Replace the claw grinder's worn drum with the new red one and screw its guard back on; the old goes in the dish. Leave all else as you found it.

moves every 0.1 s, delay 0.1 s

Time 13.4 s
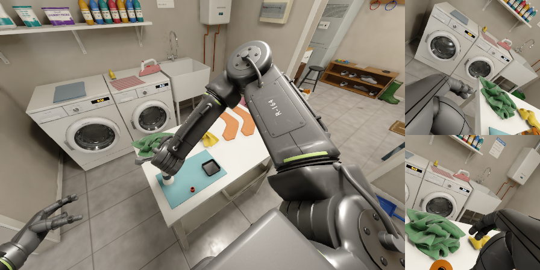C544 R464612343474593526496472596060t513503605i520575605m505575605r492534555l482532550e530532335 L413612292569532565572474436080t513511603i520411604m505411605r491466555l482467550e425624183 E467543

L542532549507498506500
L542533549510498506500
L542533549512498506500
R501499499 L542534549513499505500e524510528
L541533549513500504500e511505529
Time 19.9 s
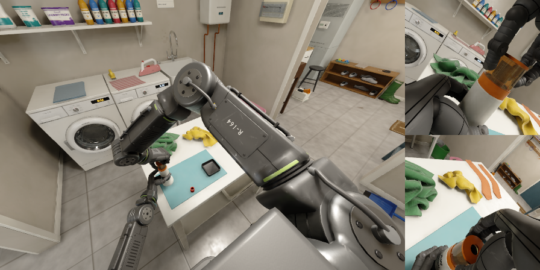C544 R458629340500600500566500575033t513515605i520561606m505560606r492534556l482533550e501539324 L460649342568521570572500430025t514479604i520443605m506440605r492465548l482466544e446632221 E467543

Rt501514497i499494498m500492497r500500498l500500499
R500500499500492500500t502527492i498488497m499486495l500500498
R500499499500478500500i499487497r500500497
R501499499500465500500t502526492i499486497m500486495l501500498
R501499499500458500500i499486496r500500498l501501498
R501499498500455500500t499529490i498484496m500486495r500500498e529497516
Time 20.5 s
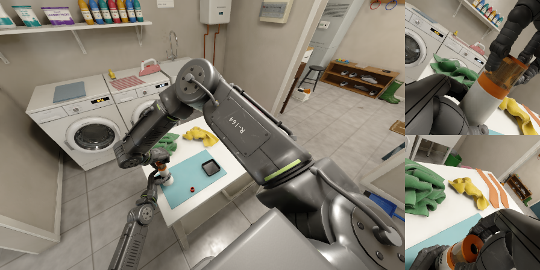C544 R458629340500600500550500587029t516517604i520560605m504558605r492534553l482533548e503537325 L460649342568521570572500430024t514479604i520443605m506440605r491464547l482465543e446632221 E467543

R501499499500454500500t496533487i498483495m500485494r500500498l500500498e536503520 Lt501469487m498517493r500499500
R501499499500462500500t495537485i498481494m500485494r500500498l500500498
R501499499500476501500t494536485r500500498
Rt494536485m500484493r500500498l500500498
Rm500483492r500501498
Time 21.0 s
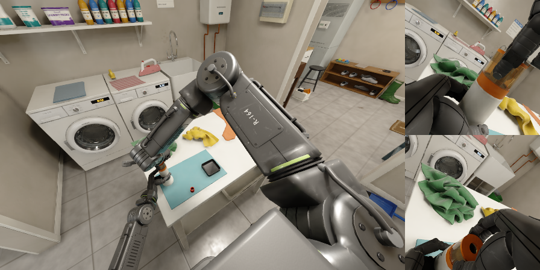C544 R458629340500600500495500600028t516518604i520560605m504558606r492534550l482534545e514536331 L460649342568522570572500430024t514479604i520444605m505440605r491463546l482465543e446632221 E467543

hold
hold
R500500499500479500500t502532488i498483495m501483493r500501499l500501499e524513512 Lt501472489i498515495m499515494
R500500499500459500500t502527491i498486496m501485494e550526522 Lt500476491i499513496m499512495
R500499499500444500500t502524493i498488497m500487495e567537525 Lt499480494i499511497m499511497
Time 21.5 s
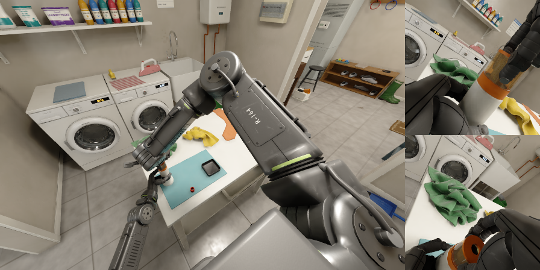C544 R457629340500600500487500599029t510518604i520559605m505559606r492535548l482534544e517537332 L460649342568522570572500430024t514479604i520444605m505440605r491463546l482465543e447632221 E467543

R502499501500438501500t502521494i498489497m499488496r499501499e568534519 Lt499482495i499510498m500510497
R501499501500436501500t502520495i498490497m499489496e558522511 Lt498484496i499509498m500509497
R501500500501437501500t502518495i499491497m500489496e544513505 Lt499485496i499508498
R499499499501445501500t502518496i499492498e526505501 Lt499485496m499508497
R499499499500455502500t502517496m500490497 Lt499486497i499507498
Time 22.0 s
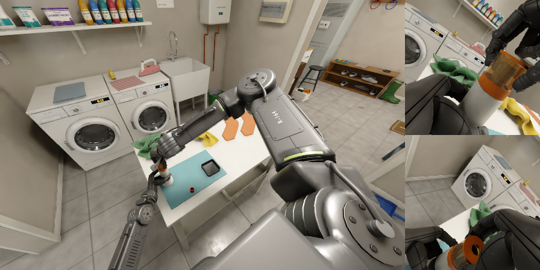C544 R457630340502600499422502562029t510517604i520559605m505559606r491536547l482535543e541548339 L460649342568522570572500430025t513480604i520444605m506441605r491463546l482465543e445632221 E467543

R499499499500461502500m500491497e496486498 Lm499507498
R498499500500464502500t502517497i498493499e497496500 Lt499486497
R497499501500464501500t502516497e506519502 Lm500506498
R498499500500463501500 Lt499487497e496500501
R499499498500460501500
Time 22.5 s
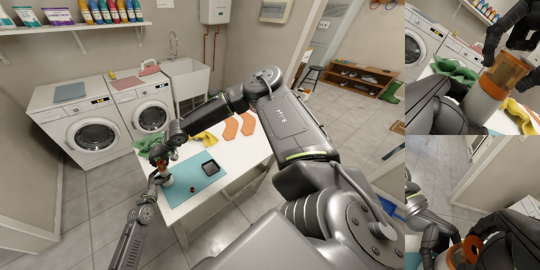C544 R457630340501600500400501498030t513516605i520559605m505559605r491536547l482535543e543547339 L460649342568521570572500430025t513480604i520444605m505440605r491463546l482465543e446632221 E467543

R500499498499453501500t499516496m500493498
R499499498499445501500
R500499497499439501500
R499499496498440501500e456521495
R500498497498456501500
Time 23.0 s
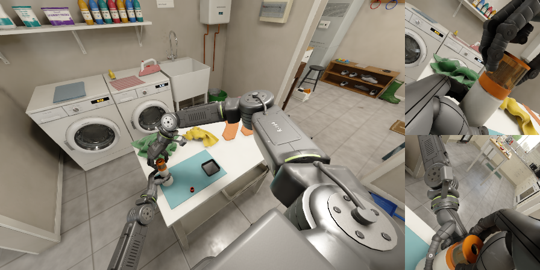C544 R457629340501600501425502434030t514517604i520560606m505559606r491536547l482535543e540563339 L460649342568522570572500430025t513480604i520444605m506440605r491463546l482465543e445632221 E467543

R500498497499476501500
R500499498
hold
hold
hold
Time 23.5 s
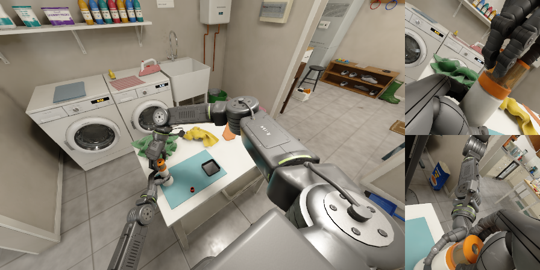C544 R457629340499600500455500411030t513517604i520560606m505559606r491536547l482535543e532565338 L460649342568521570572500430025t513480604i520444605m506440605r491463547l482465543e446632221 E467543

Rt499508499i500496499m500496499
Rt501500500i500499500m500499500
Rt500499500i500501500m500501500
Rt500499500i500502500m500502500 Lt500488497
Rt499499500i499503500m500503500
Rt499498500i499503500m500503500 Lm499507497
Rt499492500i500508500m500509500r500500502l500500502 Li499506498
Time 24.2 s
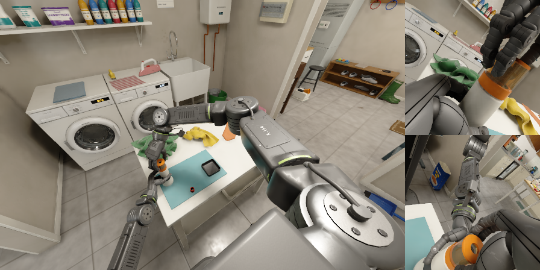C544 R457629340500600500455500411035t514514604i520562606m505561606r491536547l482535543e532565338 L460649342568521570572500430025t513480604i520444605m506441605r491463546l482465543e445632221 E467543

Ri500508500m500509499r500499503l500499503
Rt500496500m500506499r500498506l501498505
hold
R500499499500511500500r500500503l500500503
R500499499500531500500r500500502l500500501
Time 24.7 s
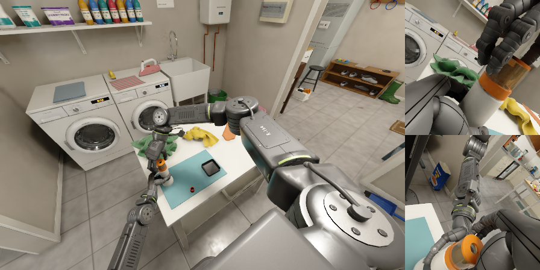C544 R457629340500600500455500411050t513508604i519571606m505571605r491534552l482533547e532566338 L460649342568521570572500430025t513481604i520444605m505441605r491463546l482465543e446632221 E467543

R501499499500549500500i501500500l500500502e536487505
R501499499500560500500r500500502 L501500499
R501499498500559501500 L501500499500500501500
R500498497500551501500r500500501
R499498497499543502500e499457498 L500500499500500501500
